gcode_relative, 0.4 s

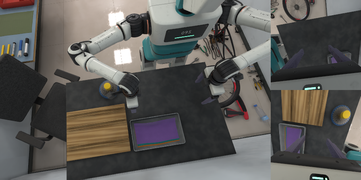R 407 -312 160, 2 0 -100, -100 0 -2, 96. L 411 64 160, 2 0 -100, 100 -2 2, 113. Base. Camera 604 -306 939, -32 2 -95, 15 99 -3

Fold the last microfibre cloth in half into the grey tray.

T1 G91 G1 X-3.0 Y-0.3 Z2.4 A0.1 B0.7 C0.0 S128.0
T2 G91 G1 X-1.8 Y5.0 Z0.5 A0.1 B0.7 C0.0 S128.0
